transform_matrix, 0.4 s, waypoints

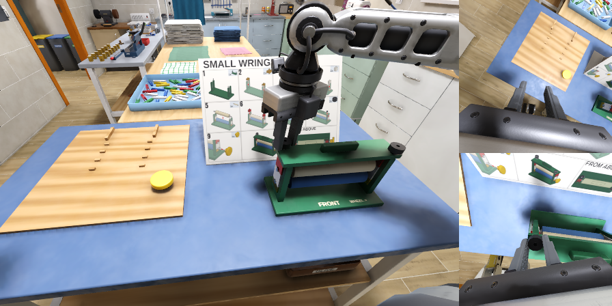R 388 -278 1024, 0 0 -100, 8 -100 0, 27. L 407 202 1223, 42 0 -91, 0 -100 0, 35. Base. Head -23 40. Camera 118 -33 1280, 71 -30 -64, -39 -92 0
right matrix: 0.997 0.077 -0.005 0.388 0.077 -0.997 -0.001 -0.278 -0.005 0.001 -1.000 1.024; gripper: 0.027
left matrix: 0.906 -0.001 0.423 0.407 0.000 -1.000 -0.003 0.202 0.423 0.003 -0.906 1.223; gripper: 0.035
base: 0.000 0.000 0.000
head: -0.402 0.698

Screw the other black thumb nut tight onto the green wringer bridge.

right matrix: 0.974 -0.228 -0.005 0.388 -0.228 -0.974 0.000 -0.279 -0.005 0.001 -1.000 1.024; gripper: 0.013
left matrix: 0.906 -0.001 0.423 0.407 0.000 -1.000 -0.003 0.202 0.423 0.002 -0.906 1.223
head: -0.400 0.698
